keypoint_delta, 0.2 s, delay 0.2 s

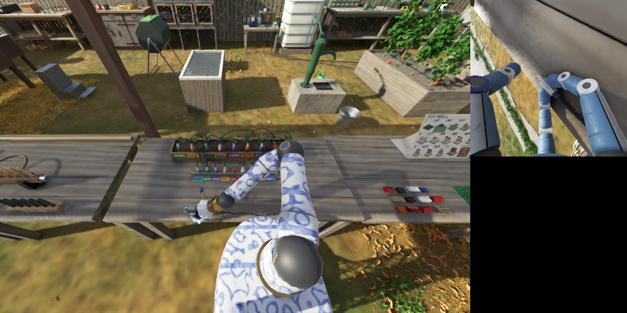R -214 814 276, -71 71 1, 71 71 0, 35, tips 0 -53 147, 11 0 143, -12 -1 143. Base. Head 0 51. Camera 825, 0 78 63, 100 0 0

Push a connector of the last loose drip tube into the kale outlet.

R500500500503503500497497500t500500500i479494484m522495484 B500500500 E500500
